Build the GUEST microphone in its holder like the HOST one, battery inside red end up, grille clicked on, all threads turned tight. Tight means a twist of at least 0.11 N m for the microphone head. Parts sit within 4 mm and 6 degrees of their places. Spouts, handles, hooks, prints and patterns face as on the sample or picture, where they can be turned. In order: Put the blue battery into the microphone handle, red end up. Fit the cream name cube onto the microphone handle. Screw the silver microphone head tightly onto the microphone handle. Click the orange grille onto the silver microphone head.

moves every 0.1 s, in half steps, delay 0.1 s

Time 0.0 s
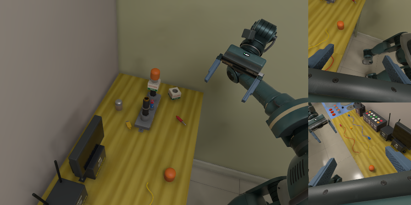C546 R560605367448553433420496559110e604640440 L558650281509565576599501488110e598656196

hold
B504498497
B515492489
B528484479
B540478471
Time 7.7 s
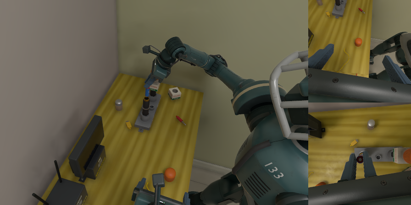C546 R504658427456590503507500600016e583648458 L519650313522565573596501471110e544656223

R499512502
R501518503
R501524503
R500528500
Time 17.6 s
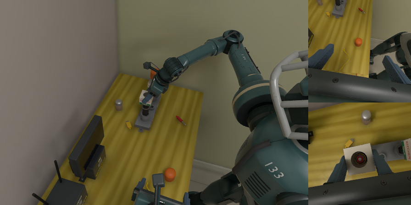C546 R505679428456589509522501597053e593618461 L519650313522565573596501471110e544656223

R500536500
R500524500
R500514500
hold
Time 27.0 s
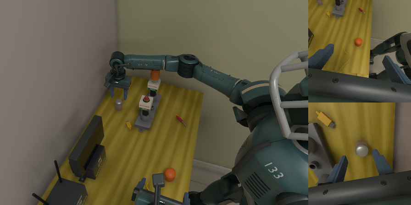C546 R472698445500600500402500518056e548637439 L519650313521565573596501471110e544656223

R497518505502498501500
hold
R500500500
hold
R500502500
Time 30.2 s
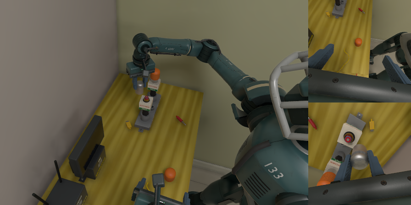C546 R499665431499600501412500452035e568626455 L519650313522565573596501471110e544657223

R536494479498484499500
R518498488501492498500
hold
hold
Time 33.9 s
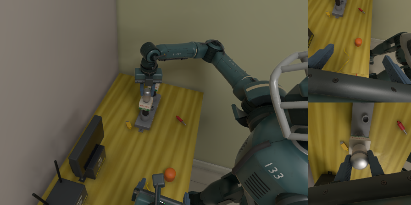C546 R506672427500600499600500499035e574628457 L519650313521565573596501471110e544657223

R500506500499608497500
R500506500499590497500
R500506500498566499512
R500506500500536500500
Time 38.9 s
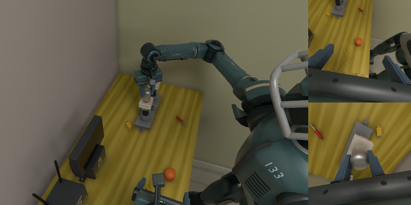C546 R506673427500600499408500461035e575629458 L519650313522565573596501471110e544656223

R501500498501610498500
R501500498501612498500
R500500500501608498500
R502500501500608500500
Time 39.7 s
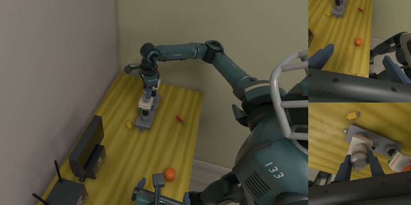C546 R506673427501600500476500597035e574629457 L519650313522565573596501471110e544656223

R501500498500610500500
R500500500500610500500
R500500500500610500500
R500500500500610500500
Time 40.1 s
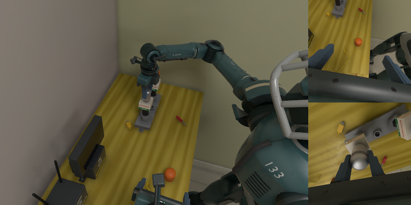C546 R506673427501600500555500584035e574629457 L519650313522565573596501471110e544656223

R500500500500610500500e501494498
R500500500500610500500
R500500500500610500500
R500500500501610498500
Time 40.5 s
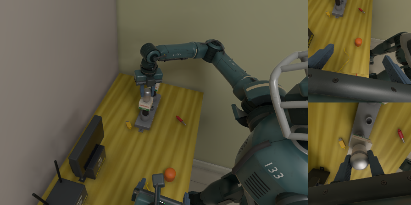C546 R506673427500600499598500517035e575628458 L519650313522565573596501471110e544657223

R500500500501610498500
R500500500500606500500
R500500500500586500500
R500500500500562500512e498496499
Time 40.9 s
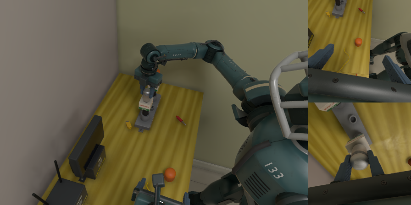C546 R506673427500600499582500442035e575629458 L519650313522565573596501471110e544657223

R500500500500534500500
hold
hold
hold
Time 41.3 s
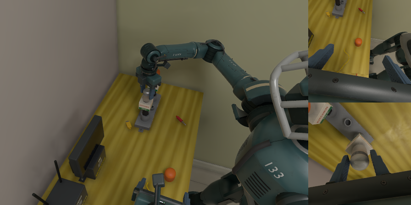C546 R506673427500600499568500426047e575628458 L519650313522565573596501471110e544656223

hold
R500500500500478500500
R500500500500452500500
R500500500500424500500
R500500500500402500500
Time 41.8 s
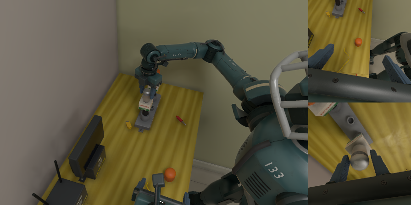C546 R506673427500600499583500445047e575628458 L519650313522565573596501471110e544656223

R500500500500392500500e498496499
R500502500500392500500
R500500500500392500500
R500500500498390499500
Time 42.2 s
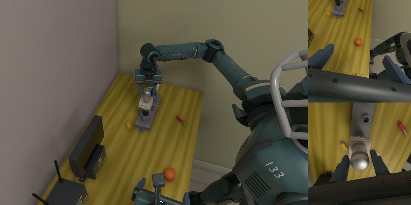C546 R506673427500600499598500521047e575628458 L519650313522565573596501471110e544656223

R500500500498390499500
R500500500499390502500
R500500500499392502500e503496499
R500500500499390502500
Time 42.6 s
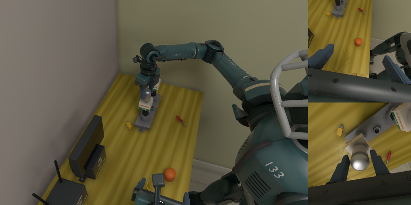C546 R506673427501600499552500586047e574629457 L519650313522565573596501471110e544656223

R500500500499392502500
R502500501500392500500
R502500501500390500500
R498500499500390500500
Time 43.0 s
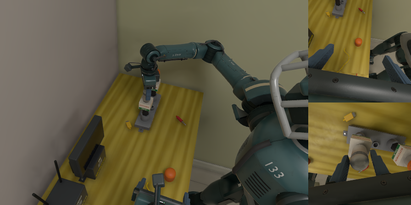C546 R506673427501600500483501599047e574629457 L519650313522565573596501471110e544656223

R498500499499390502500
R500500500499390502500e501496498
R502500501500390500500
R500500500500390500500
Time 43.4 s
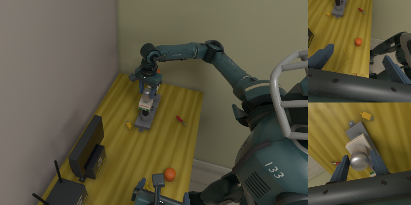C546 R506673427500600500417500555047e574629457 L519650313522565573596501471110e544656223

R500500500498390499500
R500500500498392499500
R500500500499392502500e501494498
R500500500499390502500
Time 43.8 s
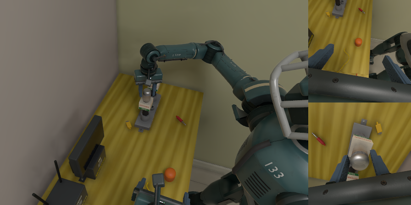C546 R506673427501600500403501477047e574629457 L519650313522565573596501471110e544656223

R500498500500390500500
R500500500500394500500
R500502500500412500500
R500500500500436500485
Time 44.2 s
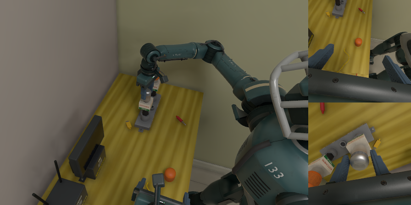C546 R506673427500600500457500410047e574629457 L519650313522565573596501471110e544656223

R500500500500466500500
R500500500500488500500
hold
hold
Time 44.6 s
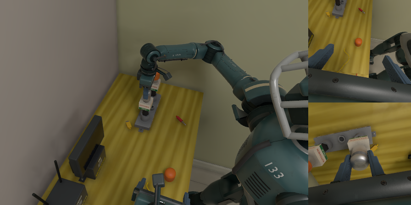C546 R506673427500600500478500403035e574629458 L519650313522565573596501471110e544656223

R500500500500502500496
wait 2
R500500500500522500500
R500500500500548500500
R500500500500576500500
R500500500500598500500e503494499
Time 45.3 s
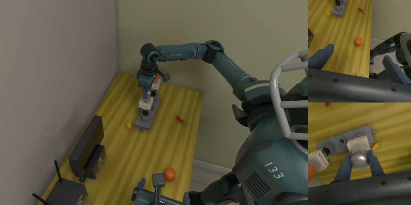C546 R506673427500600500461500408035e574629458 L519650313522565573596501471110e544656223

R500500500500608500500
R500500500500610500500
R500500500501610498500
R500500500501608498500
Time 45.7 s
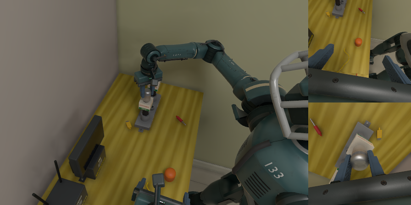C546 R506673427500600499408500461035e575629458 L519650313522565573596501471110e544656223

R500500500501608498500
R500500500501610498500
R500500500501610498500e501492498
R502500501501610498500
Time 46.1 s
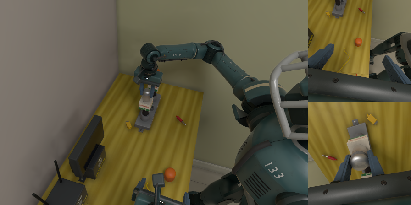C546 R506673427500600500408500540035e574629457 L519650313522565573596501471110e544656223

R502500501501610498500
R500500500501610498500
R500500500501608498500
R500500500500610500500
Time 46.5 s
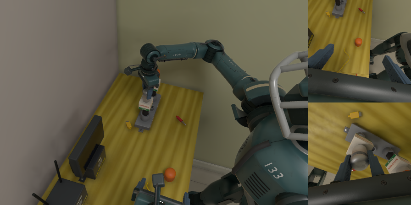C546 R506673427500600500457500590035e574629457 L519650313522565573596501471110e544657223

R500500500500610500500
R500500500500610500500
R500500500501608498500e498496499
R500500500501610498500
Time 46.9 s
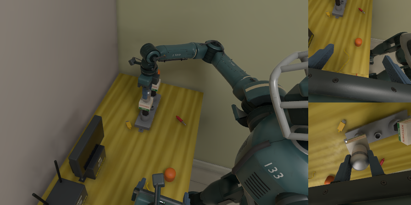C546 R506673427500600500545500589035e574629457 L519650313522565573596501471110e544657223

R500500500500610500500
R500500500500610500500
R500500500501610498500
R500500500501610498500e498496499
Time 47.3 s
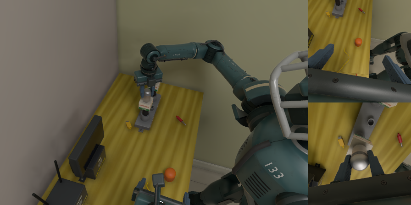C546 R506673427500600499596500528035e575629458 L519650313522565573596501471110e544656223

R500500500500610500500
R500500500500604500500
R500500500501586498500
R500500500501562498512
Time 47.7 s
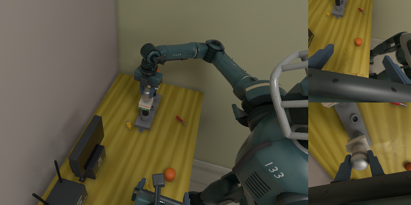C546 R506673427500600499586500449035e575629458 L519650313522565573596501471110e544656223

R500500500500536500500
hold
hold
hold
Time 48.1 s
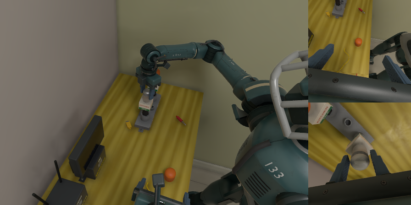C546 R506673427500600499567500426047e575629458 L519650313522565573596501471110e544656223

hold
R500500500500476500500
R500500500500450500500
R500500500500424500500e501492498
R500500500500404500500
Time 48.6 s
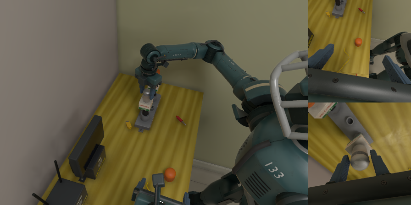C546 R506673427500600499576500435047e575629458 L519650313522565573596501471110e544656223

R500498500500394500500
R500500500498390499500
R500500500497392501500
R500500500499390502500
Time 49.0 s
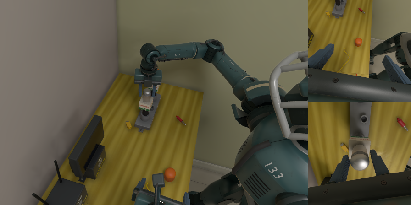C546 R506673427501600500600499501047e574628457 L519650313522565573596501471110e544657223

R500500500500392500500
R500500500500392500500
R500500500499390502500e500498500
R502500501499392502500
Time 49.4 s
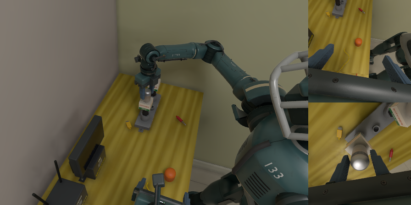C546 R506673427501600499560500580047e574629457 L519650313522565573596501471110e544657223

R502500501500390500500
R500502500500392500500
R498500499499392502500
R498500499499392502500e501496498
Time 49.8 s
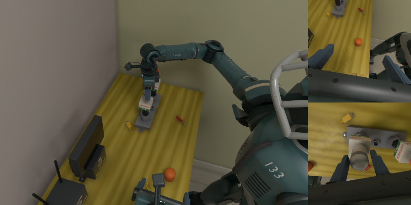C546 R506673427501600500482500598047e574629457 L519650313522565573596501471110e544656223

R500500500500392500500
R500498500500390500500
R500500500500390500500
R500502500498390499500
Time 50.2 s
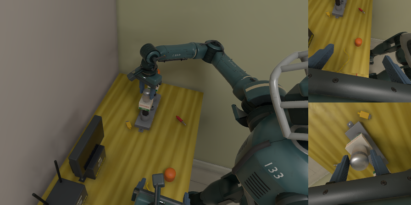C546 R506673427500600500417500555047e574629457 L519650313522565573596501471110e544657223

R500500500498392499500
R500498500499390502500e503494499
R500500500499392502500
R500500500500392500500
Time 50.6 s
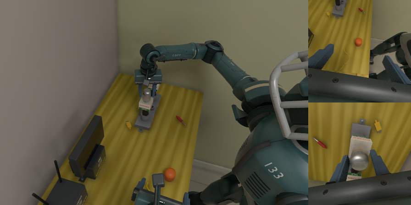C546 R506673427500600500403500476047e574629457 L519650313522565573596501471110e544657223

R500500500500390500500
R500500500500394500500
R500500500500414500500
R500500500498438499484
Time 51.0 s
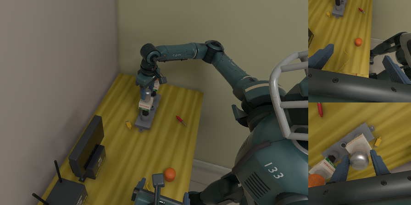C546 R506673427500600500450500413047e575629458 L519650313522565573596501471110e544657223

R500500500498466499500
R500500500500488500500
hold
hold
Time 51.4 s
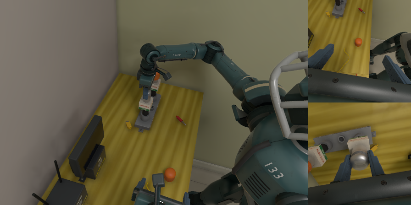C546 R506673427500600499478499402035e574630457 L519650313522565573596501471110e544657223

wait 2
R500500500500532500500
R500500500500564500500e503492499
R500500500502588501500
R500500500502602501500
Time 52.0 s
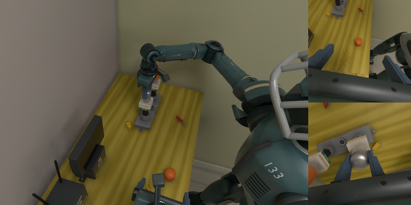C546 R506673427500600499456499410035e574629457 L519650313522565573596501471110e544656223

R500500500500610500500
R500500500501612498500
R500500500501612498500
R500500500501614498500
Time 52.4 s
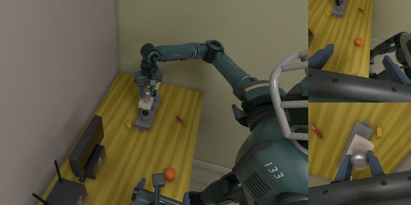C546 R506673427500600499405500468035e575629458 L519650313522565573596501471110e544656223

R502500501501612498500
R502500501501612498500e503494499
R502500501501612498500
R500500500501612498500
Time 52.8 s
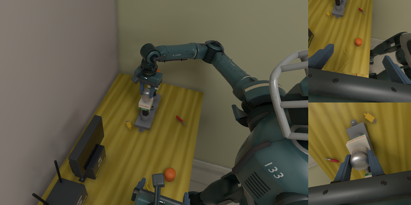C546 R506673427500600500408500540035e575629458 L519650313522565573596501471110e544656223

R500500500501612498500
R501500498501610498500
R501500498501612498500
R500500500499608497500e498496499
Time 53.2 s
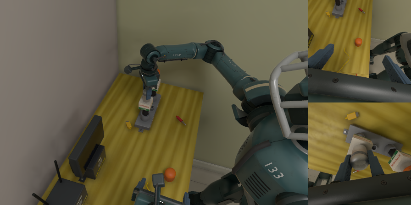C546 R506673427500600500468500595035e574629457 L519650313522565573596501471110e544657223

R500500500498596499500
R500500500500582500500
R501500498500568500500
R500500500500558500500
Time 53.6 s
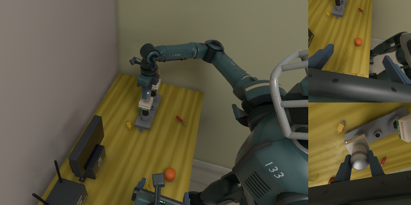C546 R506674427501600500548500588035e574629457 L519650313522565573596501471110e544656223

R500500500500556500500
R500500500500556500500
R500500500500556500500
R500500500500554500500
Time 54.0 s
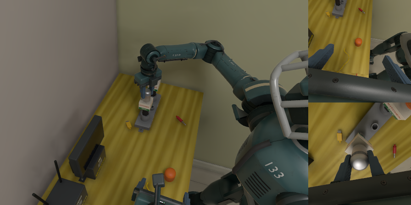C546 R506674427500600500581500559035e574629457 L519650313522565573596501471110e544656223

R500500500500554500500e501492498
R500500500500552500500
R500500500500532500500
hold
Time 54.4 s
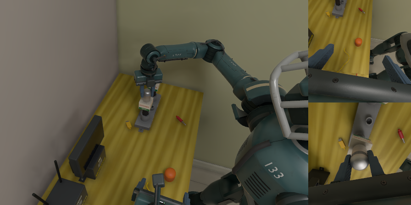C546 R506674427500600499596500527035e575628458 L519650313522565573596501471110e544657223

hold
R500500500500526500500
R500500500500554500500
R500500500500568500500
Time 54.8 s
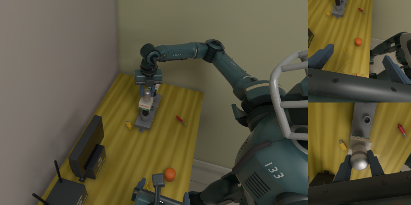C546 R506674427500600499599500511035e575628458 L519650313522565573596501471110e544656223

R500500500500576500500
R500500500500580500500
R500500500500580500500
R500500500500572500500
